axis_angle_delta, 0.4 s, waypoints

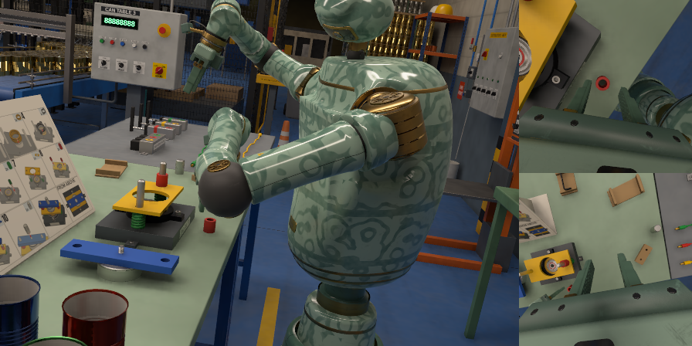R 396 -340 304, 34 -10 -94, -28 -96 0, 42. L 328 -68 66, 3 -31 -95, -100 -9 0, 48. Base. Camera 466 1118 470, -19 -95 -25, -98 16 13

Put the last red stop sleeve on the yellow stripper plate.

right position: 0.0 0.0 0.0
left position: 0.4 -0.5 -4.2; rotation: -1.00 -0.06 0.07 0.7
base: 0.0 0.0 0.0
